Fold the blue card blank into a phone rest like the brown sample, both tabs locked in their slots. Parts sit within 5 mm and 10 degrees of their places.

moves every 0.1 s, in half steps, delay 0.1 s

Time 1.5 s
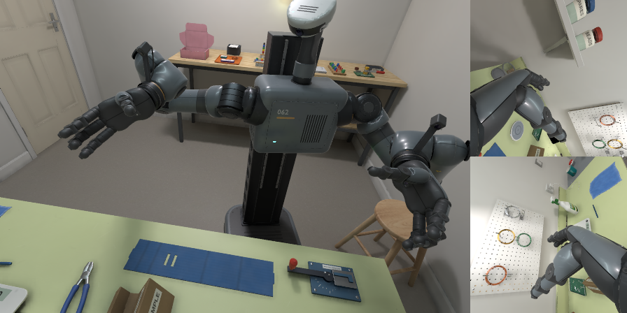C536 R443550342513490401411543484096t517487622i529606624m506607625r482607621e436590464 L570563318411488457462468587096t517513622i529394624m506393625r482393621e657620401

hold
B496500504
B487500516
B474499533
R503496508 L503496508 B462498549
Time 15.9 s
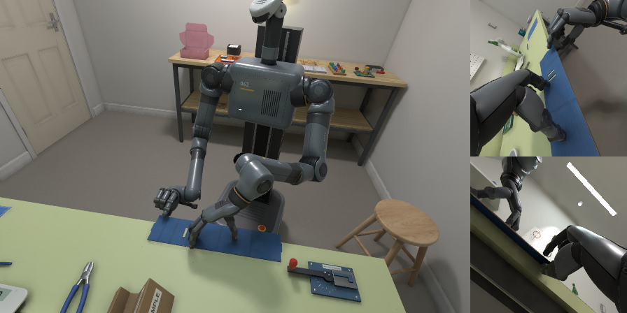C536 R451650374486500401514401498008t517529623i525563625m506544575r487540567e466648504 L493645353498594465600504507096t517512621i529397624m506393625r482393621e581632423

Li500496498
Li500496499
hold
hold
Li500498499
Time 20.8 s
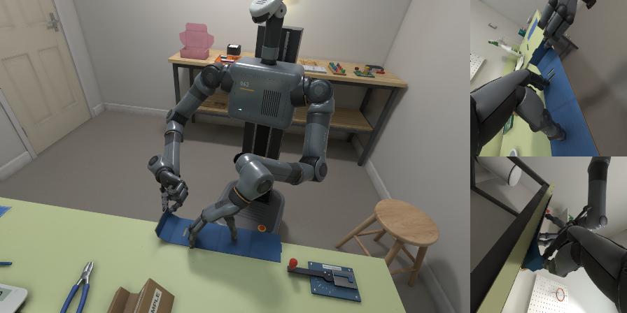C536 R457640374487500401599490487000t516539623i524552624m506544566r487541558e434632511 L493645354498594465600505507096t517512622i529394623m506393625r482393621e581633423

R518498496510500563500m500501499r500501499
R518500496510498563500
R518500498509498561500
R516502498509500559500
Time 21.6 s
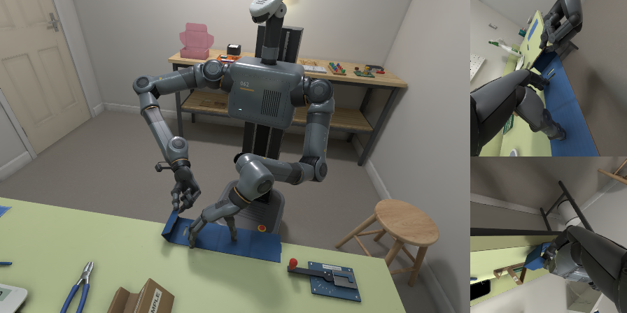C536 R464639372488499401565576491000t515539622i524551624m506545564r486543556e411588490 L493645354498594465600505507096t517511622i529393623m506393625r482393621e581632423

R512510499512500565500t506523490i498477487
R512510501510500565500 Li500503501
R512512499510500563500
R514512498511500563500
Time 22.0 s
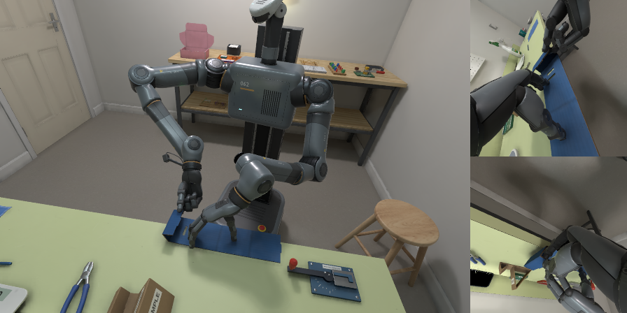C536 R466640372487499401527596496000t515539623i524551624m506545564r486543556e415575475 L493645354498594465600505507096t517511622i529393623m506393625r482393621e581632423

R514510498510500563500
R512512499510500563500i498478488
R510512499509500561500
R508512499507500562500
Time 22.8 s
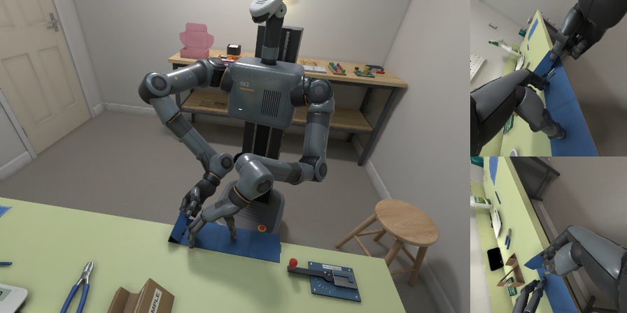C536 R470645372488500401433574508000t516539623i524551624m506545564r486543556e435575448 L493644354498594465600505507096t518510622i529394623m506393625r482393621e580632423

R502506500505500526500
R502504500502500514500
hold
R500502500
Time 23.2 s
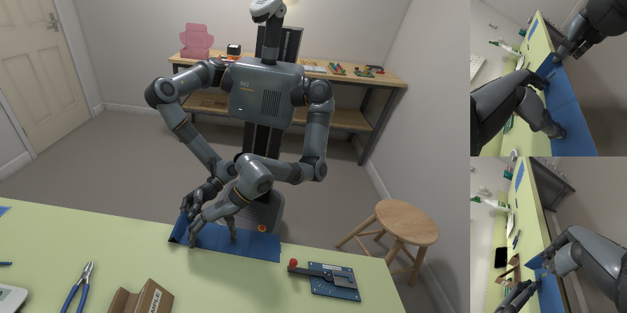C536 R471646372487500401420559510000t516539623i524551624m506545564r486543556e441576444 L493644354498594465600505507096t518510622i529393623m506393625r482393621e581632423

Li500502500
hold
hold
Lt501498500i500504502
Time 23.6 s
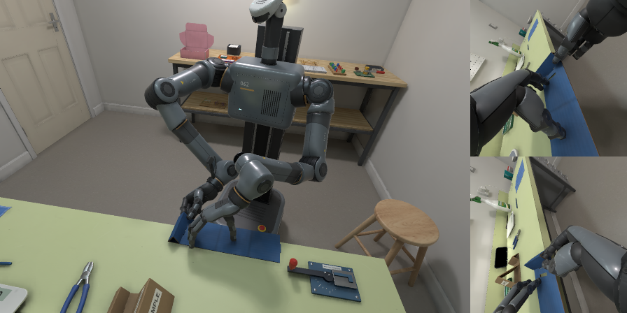C536 R471646372487500401420559510000t516539623i524551624m506545564r486543556e441577444 L493644354498594465600505507096t518510622i529393623m506393625r482393621e581632423

Li499505502
Li500504501
Li500503500
R498500500500500500500t505521491i499481490
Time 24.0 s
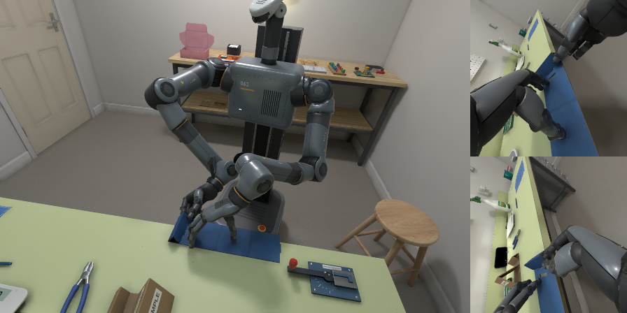C536 R471646372487500401420559510000t516539623i524551624m506545564r486543556e441577444 L493644354498594465600505507096t518510622i529394623m506393625r482393621e581632423

R496498500499500494500t504518493i499484492 Li499507503
R494500501499500490500t504516494i499486493 Li499509503
R492502501499500490500t504514495i499487494 Li499511503
R494502501499500494500t504514495i499489495 Li499508502
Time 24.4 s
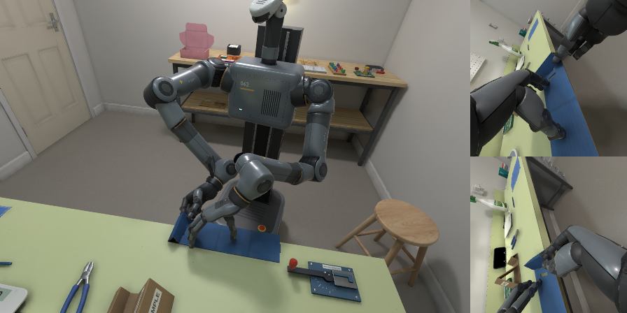C536 R471646372487500401423564510000t516539623i524551624m506545564r486543556e439576445 L493644354498594465600505507096t518510622i529396624m506393625r482393621e581632423

R496502500t504513495 Li499507502
Ri499490495 Lt500499500
Rt503512496
Ri499491496
hold
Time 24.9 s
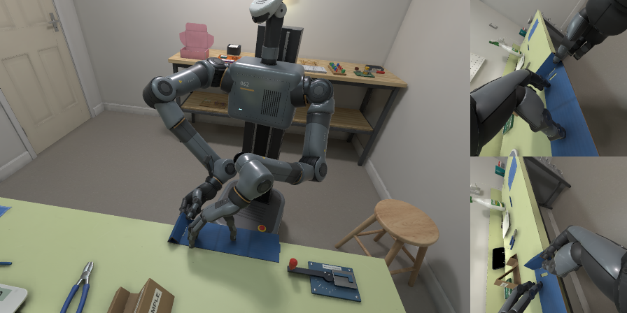C536 R470647372487500401425565510000t516538623i524551624m506545564r486543556e439576445 L493644354498594465600505508096t518510621i528400625m506393625r482393621e580632423

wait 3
Li500504501
hold
R496502498501500510500
R494506499502500520500 Lt500499501
R496508500502500516500 Li500503500
R496508500501500508500
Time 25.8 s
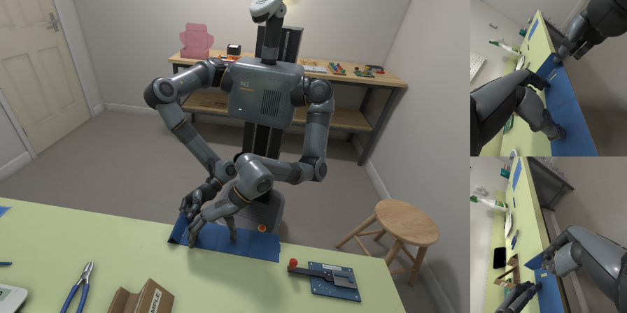C536 R470647372488500401420560510000t517538623i524551624m506545564r486543556e440577444 L493644354498594465600505508096t518509622i528400625m506393625r482393621e580632423

R496508500 Lt500499500
Li500505502
hold
hold
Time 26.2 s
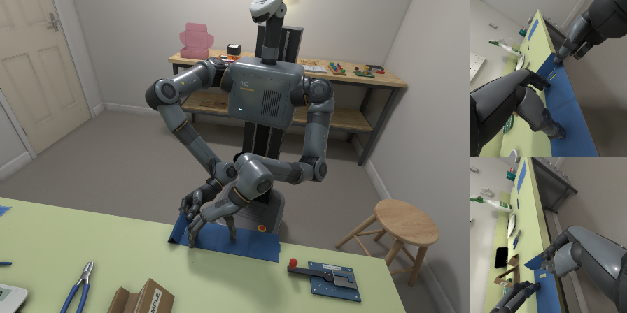C536 R470647372488499401418557510000t518537623i524551624m506545564r486543556e441578444 L493644354498594465600505508096t517509622i528401625m506393625r482393621e580632423

Li500502500
Li500500499
Li500498499
Li501495498
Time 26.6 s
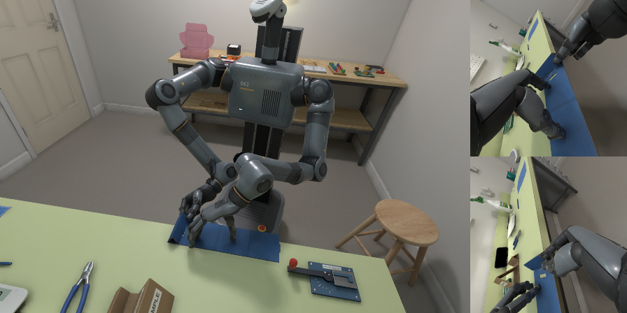C536 R470647372488499401418557510000t518537623i524551624m506545564r486543556e441578444 L493644354498594465600505508095t517509622i528403626m506393625r482393621e580632423

Li501493497
R496508500 Li501492497
R496510500 Li501491497
Li501490496
Rt501514495i499493497 Li501490496
hold
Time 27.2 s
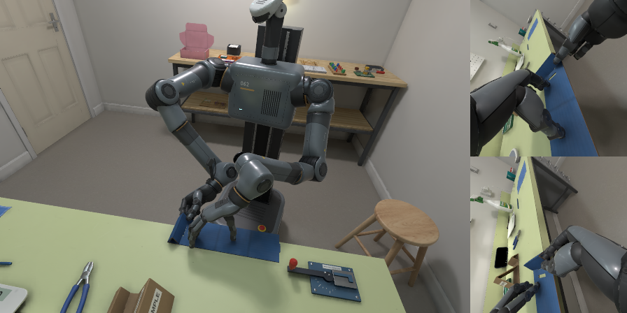C536 R470648372488499401418557510000t517536624i524550623m506545564r486543556e441578444 L493645354499594465600504508096t517509622i529397624m506393625r482393621e580632423

Lt501500500
Li500498499
Lt502500500i500499500
Li500499500
Rt501512496i500494498
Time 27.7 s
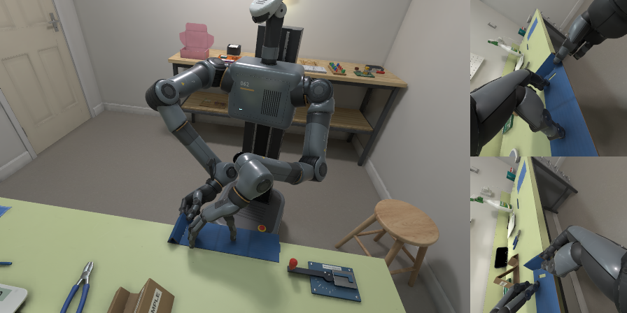C536 R470648372488499401418557510000t517536624i524551623m506545564r486543556e441578444 L493645354499594465600504508096t517509622i529395624m506393625r482393621e580632423

R496508500t500505498i500498499
Rt500499500i500501500
Rt500499500
R498508500i500503500
R498508502 Lt502499501
R501506506
R501506512i500504501
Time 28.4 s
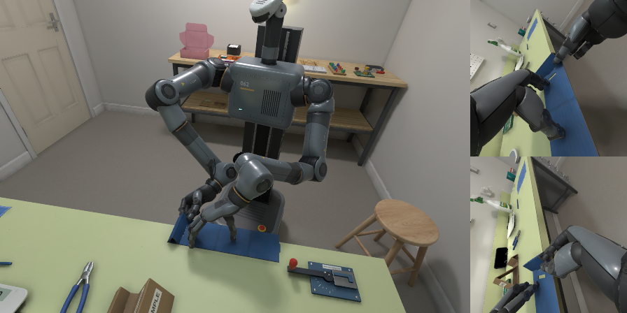C536 R470648372487499401418557510000t517533624i524550622m506545564r486543556e441578444 L493645354499594465600504508096t517509622i529394624m506393625r482393621e580632423

R502506518i500504502 Lt503499500
R503504524i500504502
R504504530t500502499
R503502522i500502500m500499503r500499503
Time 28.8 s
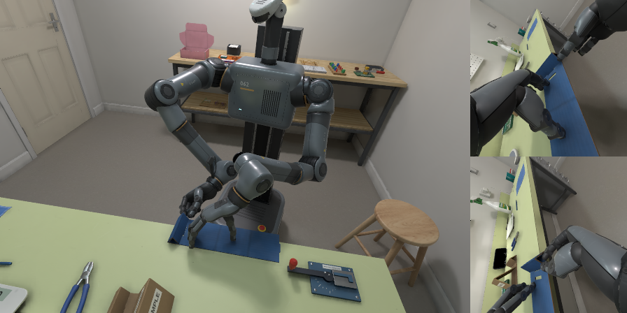C536 R470649376488500401418557510000t517534624i524554624m506545564r486543556e440578445 L493645354499594465600504508096t517509622i529395624m506393625r482393621e580632423

Rt500501500i500502500m500500506r500498506
Rm500500506r500498507
Rm500500506r500499506
Ri500501500m500499505r500500504
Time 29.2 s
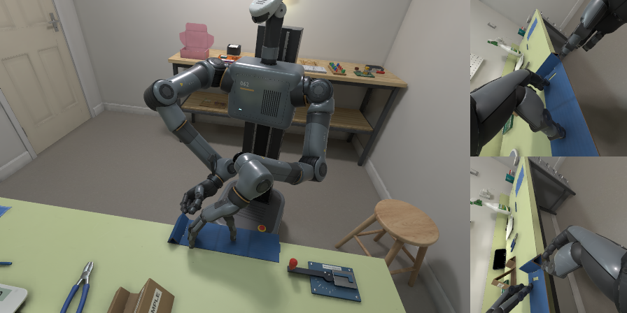C536 R471649379487500401418557510000t517535623i524556624m506545569r487541562e440578445 L493645354499594465600504507096t517509622i529395624m506393625r482393621e580632423

Rm500499504r500500503 Li500498499
R502502498
hold
hold
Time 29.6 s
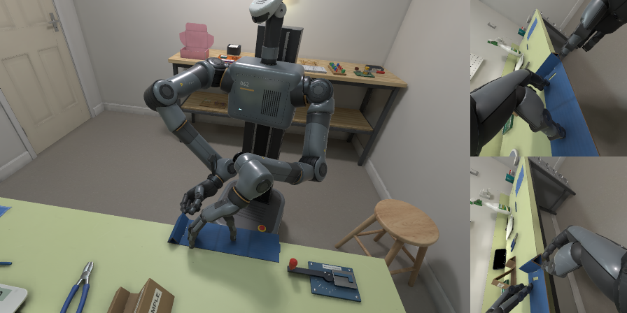C536 R471649379488500401418557510000t517535624i524557624m506543574r487540566e440579445 L493645354499594465600504507096t517509622i529395624m506393625r482393621e580632423

R500502498
hold
Li500496499
R500500498m500500501
hold
Li500501500
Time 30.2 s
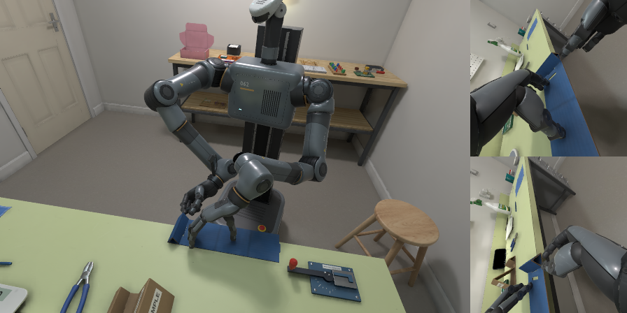C536 R471649379488500401418557510000t517535624i524557624m506543574r487540567e440579445 L493645354499594465600504508096t517509622i529393623m506393625r482393621e580632423

Le515498494
L502510498e539480475
Le556464461
Le559454457
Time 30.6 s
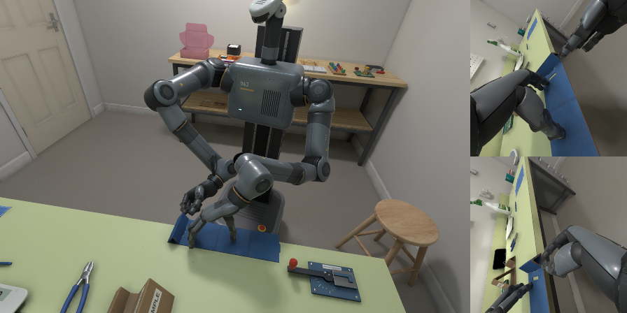C536 R471649379488500401418557510000t517535624i524557624m506543575r487540567e440579445 L493645354499594465600504508096t517509622i529394623m506393625r482393621e584630420

Le555448457
Le550444460
Le544438463
Le536434466
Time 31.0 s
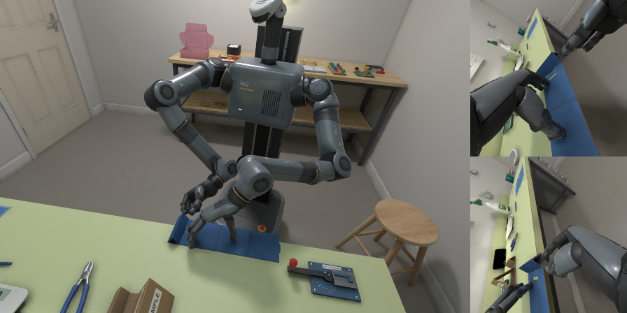C536 R471649379488500401418557510000t517535624i524557624m506543575r487540567e440579445 L493645354499594465600504508096t518509622i529394623m506393625r482393621e595618410

Le530432468
Le525432473
Le517432476
Rt500499500i500502501 Lt501496502i500502501m500501500r500501500e514432478
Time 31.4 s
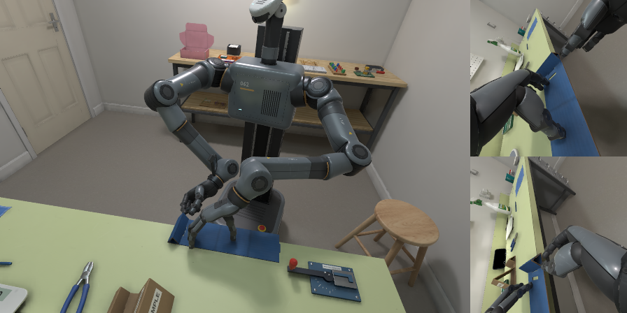C536 R471649379487500401418557510000t517535624i524557624m506543575r487540567e440579445 L493645354499594465600504508096t518510622i529394623m506393625r482393621e601603403

R498498502499500488500t499497500i500503501 L504500498t500485503i499511502m500506500r501506500e510444485
R497492508496502468500 L504482498t499481502i498517501m500512500r501512500e507466493
R496486515494504448500t500498500i500502500 L504462504503498506500t499485501m500512500r501512500e516480500
R494480519492506432500 L509442511501492510500t499491500i499511500m500512500r501512500e527482503
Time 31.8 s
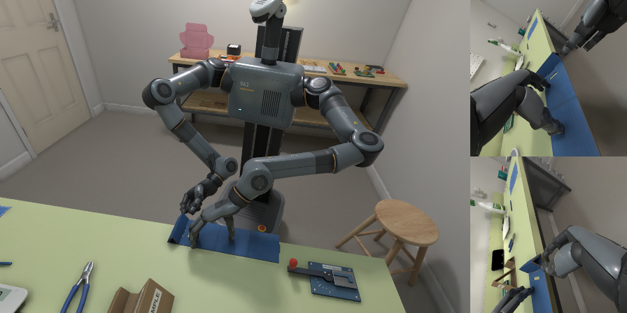C536 R470648379487500401425566510002t517533624i525560625m506543575r487540567e437577447 L493643353499594466600504508080t518498624i528405625m506399625r483400621e602591399

R492474517491508425500 L525438523503482522500t500492499i499511500m500512500r501512500e552498516
R493472513493510424500 L543442537504470536500t500491499i499513500m500512500r501512500
R495472507497514424500 L554458546503464542500t500491500i499512500m500512500r501512500
R494470503497516424500 L554474550497462545500t500491500i499512500m500512500r501512500
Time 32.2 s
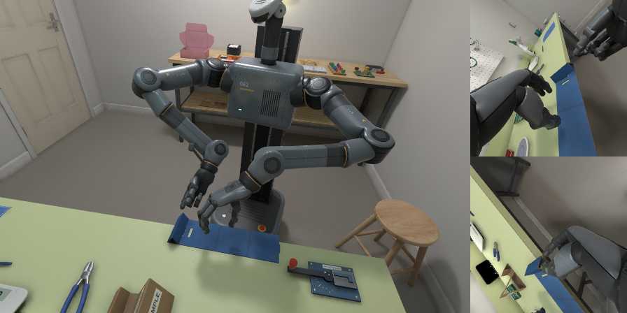C536 R468643383481503402471595509003t517532624i525561625m506543575r487540567e423573461 L498631358488594467596520521052t517486623i527420625m506415625r484415621e614591403

R492470501499518426500e464478571 L550488550493462545500t500491500i499507500m500512500r501512500
R492470497503520425500e473476564 L548496551491462545500t500492500i500505500m500511500r501511500
R493468491505522427500e480478555 L550504548485462546500t500498500i500503500m500505500r500505500
R495470489508524429500e485482546 L550512544481462543500t500498500m500504500r500503500e515626643
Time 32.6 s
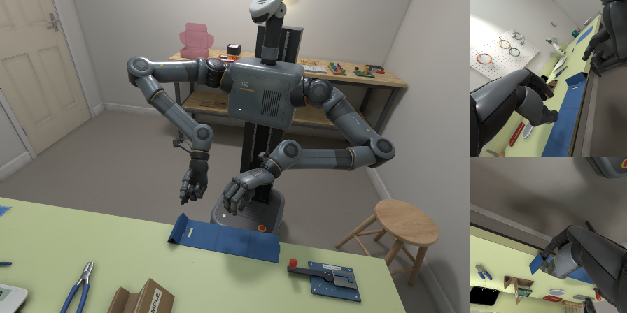C536 R467637383473517405530595509003t517532624i525561625m506543575r487540567e414568477 L509626369468584457574551544029t517476624i526431625m506430625r485430621e629609421

R494472485510526432500e492482533 L545516541478462539500t501494498i500505499m500503499e492618656
R494474481511526438500 L540520535478464535500t502480494i499511497m500506498e471602665
R495476478513526442500 L536524530475466529500t500498500i500501500m500501500e464572655
R495478474516524446500 L533532526475466525500t499506502i500496501m500498501e476536608
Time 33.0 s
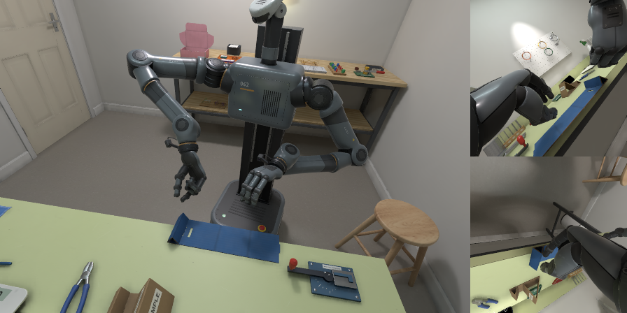C536 R465632380470539413574567504003t517532624i525561625m506543575r487540567e412564485 L518628377459565435541576550015t518468622i525437624m506435624r486433621e629634454

R497480472518524448500 L531536523473468523500t499510503m500498501e491512559
R496484466522528447500 L528540519468470522500e493506525
R497484458528532444500 L528546515462466519500
R496490448535534441500 L526554501455464515500
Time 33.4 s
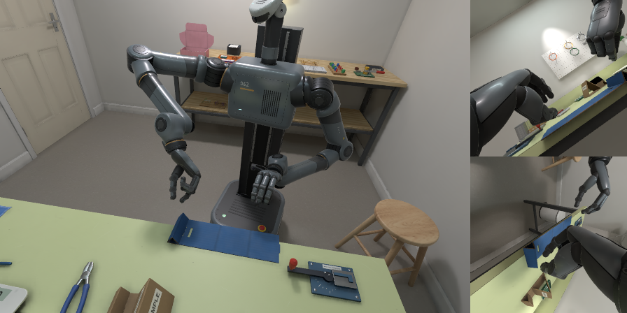C536 R464628374475562426595531493003t517532624i525561625m506543575r487540567e413559483 L526634382468542415515591539022t517472623i525434625m506434624r486433621e626639470

R499496440540534443500 L520560485453464512500
R505512441541530451500 L510558469461470507500
R506528447538524461500 L503550453470480502500
R503536461527516475500 L498534450482488500500
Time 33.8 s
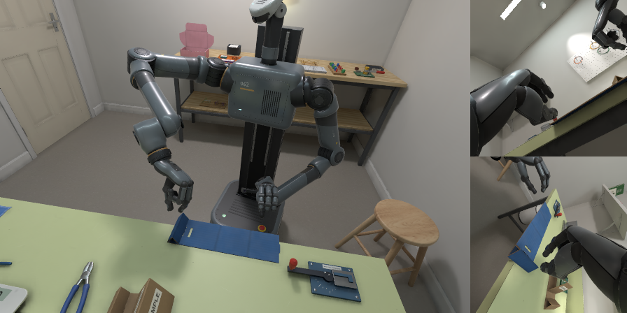C536 R465628363490587452596495472003t517532624i525561625m506543575r487540567e418561471 L531645378490509401500600509022t517473623i525434625m506434624r486433621e615644465

R502538480514508486500 L497518460492494499500
R501526494505504495500 L497508478
R500510500 L497502492
hold
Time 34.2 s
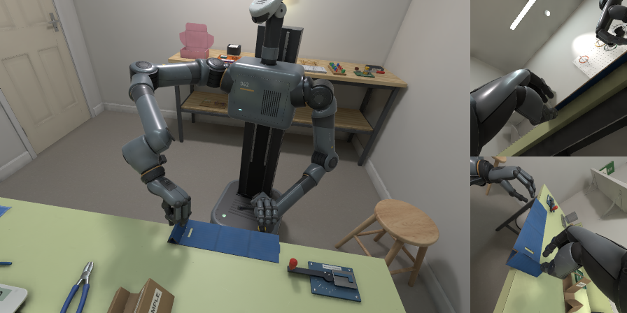C536 R466636357499594466592488464003t517532624i525561625m506543575r487540567e422569463 L531650370495499400500600499022t517473623i525434625m506434624r486433621e607646458

hold
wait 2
R500498502
hold
hold
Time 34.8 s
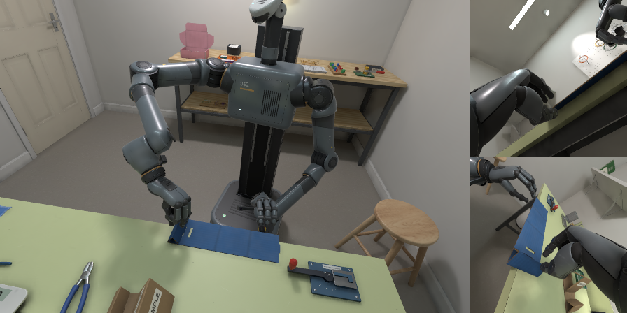C536 R466636358499594465592488463003t517532624i525561625m506543575r487540567e421568463 L531650369495500400500600500022t517473623i525434625m506434624r486433621e607646458

R500502500 L500500498t500499500r500501500
R500510500 L499500490t500497500i500501500r500502500
R500520500 L498500482t501491498i500504499m500502499r500502500
R500526500 L497500476t500498500i500501500m500501500
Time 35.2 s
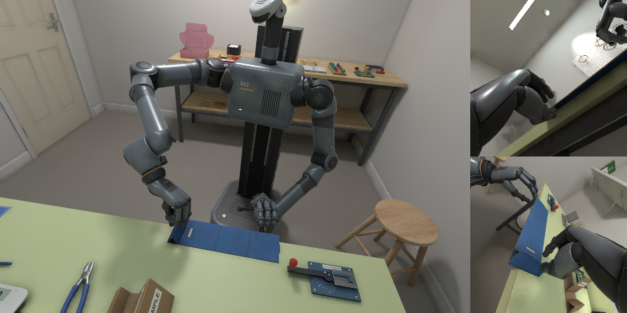C536 R466637358499594465592488463003t517532624i525561625m506543575r487540567e422569463 L531650368495500400500600500020t517471623i525434625m506434624r486434621e607646457

R500528500500502500500 L497498474t500493498i500504499m500503499
R500526500 L497498478t499502500i500499500m500499500
R500520500 L496500484t500504501m500500501
R500514500 L497500492i500499501
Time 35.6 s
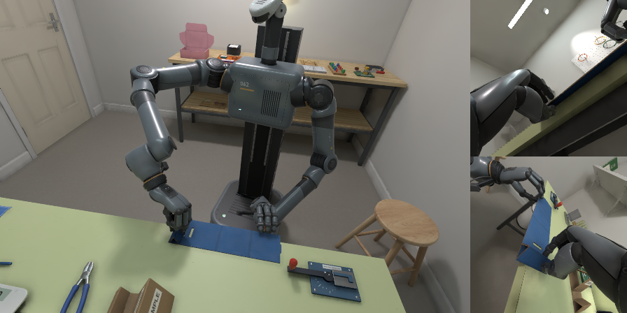C536 R466643358498594466592488463004t517532624i525561625m506543575r487540567e422572462 L530649363496500400500600500013t517466622i525437624m506436624r486435621e605645454

R498514500 Lt500503501
hold
R500512500i500497499
Re502500496
hold
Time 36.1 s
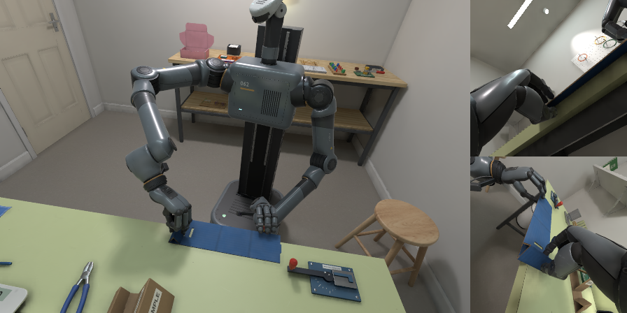C536 R466644358498594465592488463005t516531624i525562625m506543575r487540567e422573462 L530649363495500400500600500019t517471624i525436625m506435625r486435621e604645453

Rt502502500
Ri500496499
Rt502503499
hold
Ri500495499
Rt502505499m500500499 L500502498
Rt501508499i499493498m500500498r500500498
Rm500500497r500500497
Rm500500497 L498500498
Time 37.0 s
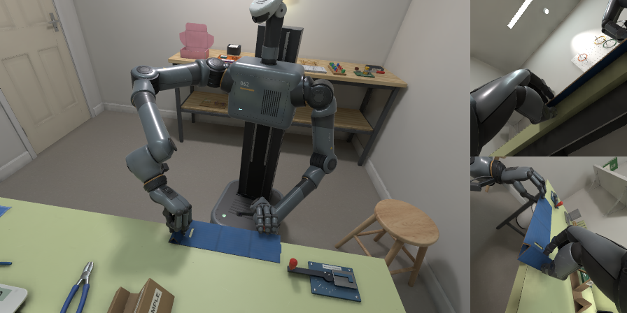C536 R466644358498594465592488463005t516531624i525562625m506543574r487540566e422572462 L530649363495500400500600500019t517471624i525436625m506435625r486435621e604645453

Rt502507498m500500497r500500497 Le505498491
Rm500500497 Le512488468
Rm500500497r500500497 Le518478450
Rm500500497 Le516474446
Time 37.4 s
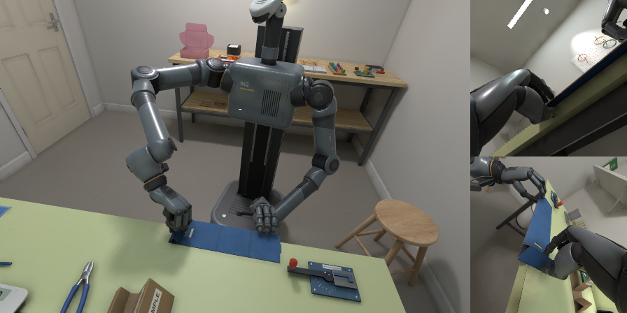C536 R466644358498594465592488462005t515532623i525562625m506544570r487540562e422572462 L530649363495500400500600500019t517471624i525436625m506435625r486435621e606644450

Rm500500497r500501498 Le512474446
Rm500501498 Le508472445
Le504470445
Rm500500501 Le500468448
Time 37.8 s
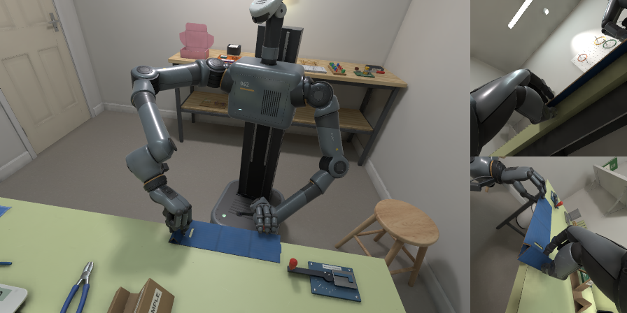C536 R466644358498594465592488462005t515531623i525562625m506544567r487541560e422572462 L530649363495500400500600500019t517471624i525436625m506435625r486435621e608638438

Le496466448
L500502498t500495500i499505500m500506500r500505500e496474462
L503502494e500490486
L503502494t500495500i499506500m500506500r500505500e502500502
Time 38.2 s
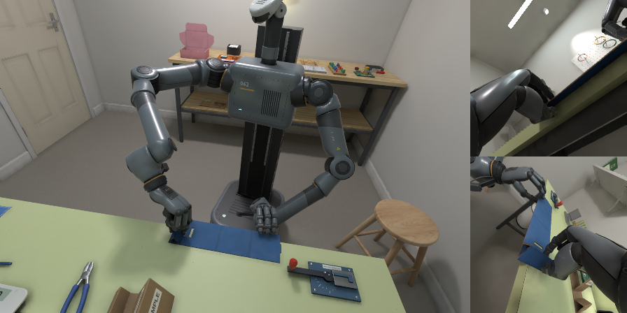C536 R466644358498594465592488462005t515531623i525562625m506544568r487541560e422572462 L530650362495500400500600500014t517469624i525438625m506438625r486437621e608632427

Lt500495500i499506500m500506500r500506500e503502506
L500502498t500496500i499506500m500506500r500505500
Lt500496500i500501499m500501499r501506500
Lt500495500i500500499r500501499
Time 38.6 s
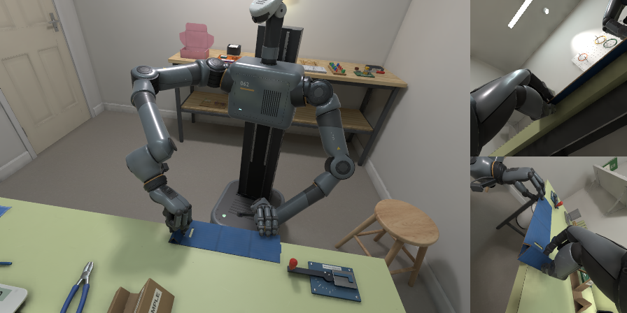C536 R466644358498594465592488462005t515531623i525562625m506544568r487541560e422572462 L531649362496500400500600500004t517463624i524443626m506443626r487443621e608632428

Lt500495500r500500499
L500500498499500494500t500498499i500504499m500504499r500502499
L500494498498500486500t501490496i499510497m500507498
L498486498497500478500t502481491i499515495m500509497r500503499
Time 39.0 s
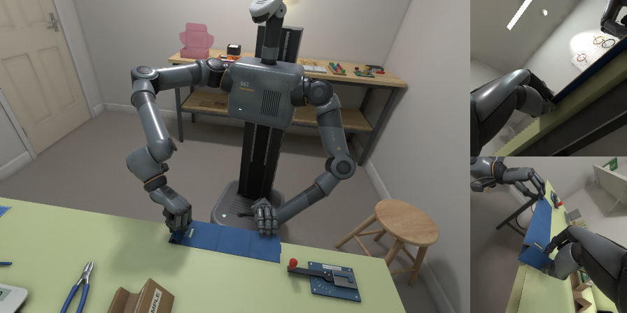C536 R466644358498594465592488462005t515531623i525562625m506544568r487541560e422572462 L531649362496500400503600499000t517460624i524443625m506444625r487444621e608632428

L498478498496500468500t503475488i499516494m500508497r500504499
L496472498493502457500
L492466499492502447500t504475488i499516493
L488464499491500443500m500507496
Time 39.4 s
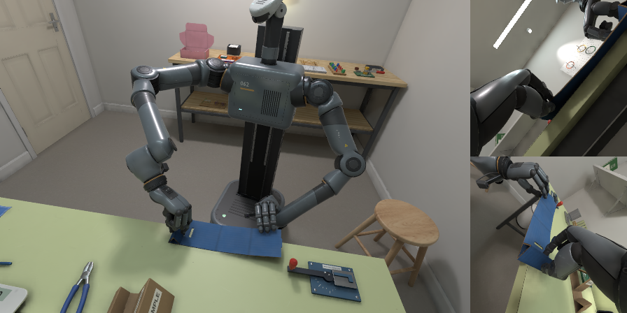C536 R466644358498594465592488462005t515531623i525562625m506544568r487541560e422572462 L530644362495497400531595495000t517459623i524445625m506446625r487447621e615626424

Rt503507499r500500501 L484466502491500441500r500502499
L482466502491502441500
L480470500491502441500e532442480
L478472501491502441500e524444481
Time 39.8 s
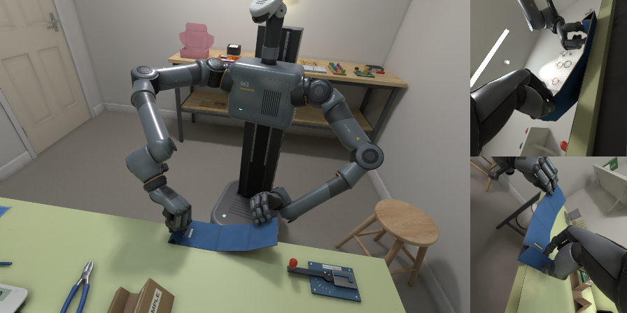C536 R466644358498594465592488462005t515531624i525561625m506544568r487541561e422572462 L527636362493493401569571490000t517459623i524445625m506447624r487448620e624614420

L474474501491502441500e520448485
L472476501491500441500e517454488
Rr500500499 L472480501491500441500e513460488
Rm500500499 L470482502493500440500e507464487
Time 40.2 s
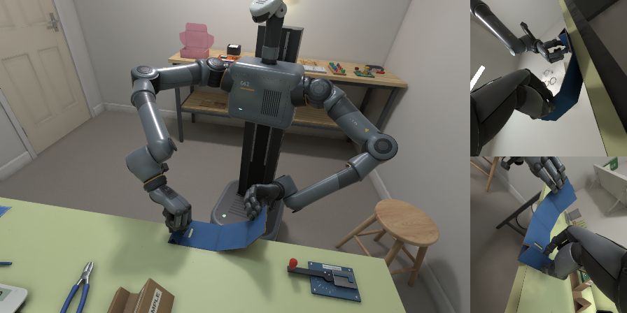C536 R466644358498594465592488462006t515531624i525561625m506544568r487541561e422572462 L522629363489490401593533486000t517460623i524446625m506447624r487448620e629603417

L468484504493500440500
Rr500501499 L468488504491502441500
Rm500500499 L468492502491502441500
L468494502493500440500e476468471
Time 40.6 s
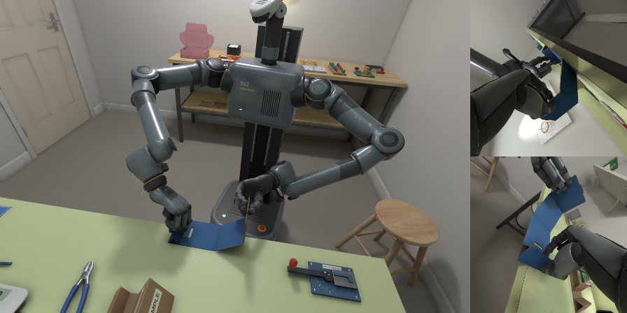C536 R466644358498594465592488462005t515531624i525561625m506544567r487542559e422572462 L516626364484489402598487485000t516460623i524446624m506446624r487447620e629596414

Rr500500499 L468496502493498440500e463462462
R500510502m500501499 L468500502493498440500e453462459
L468502502493500440500
L470504502493500440500
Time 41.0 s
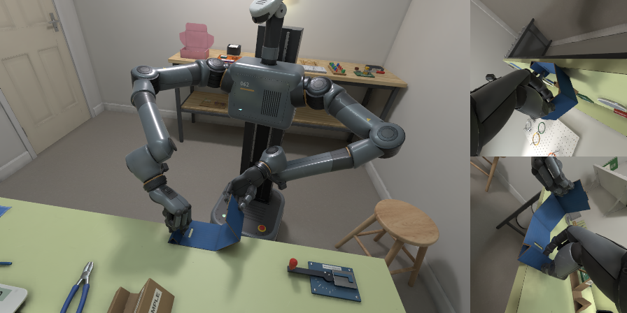C536 R466644358498594465592488462006t515531624i525561625m506544566r487542558e422572462 L509624365479491403582444488000t516460623i524447624m506446624r487447620e622588407

L470506502493498440500
Rt504507498 L470508502491498439500
L472510501491498439500
L474512501493498440500e410464474
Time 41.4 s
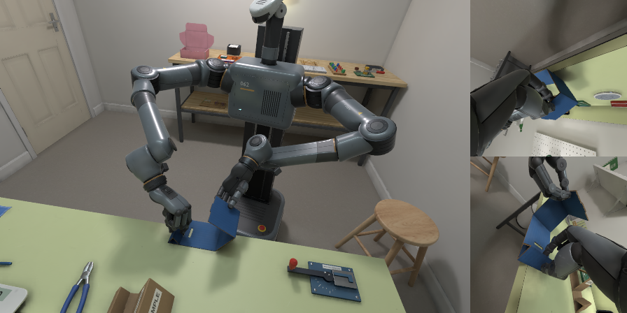C536 R466644358498594465592488462006t516531624i525561625m506545565r487542558e422572462 L503625366475493403549413493000t516460623i524447624m506446624r487446621e608580399

L474514501493498440500
Rm500499501r500500501 L474514501493498440500
Rm500499502 L476516501493498440500
Rr500499502 L476516501491498439500t505474488i499513494m500506497
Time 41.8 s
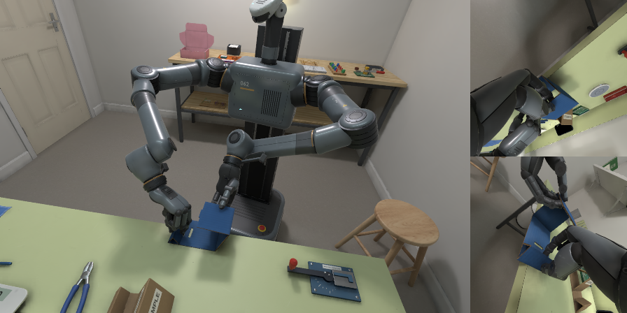C536 R466644358498594465592488462006t516531623i525561625m506544566r487542559e422572462 L497627367474499404506400500000t516460623i524447624m506446624r487446621e590573395

L476516503491498439500
Rm500500501 L476518503491498441500e405478513
L478518501491498441500
L478520503491498441500
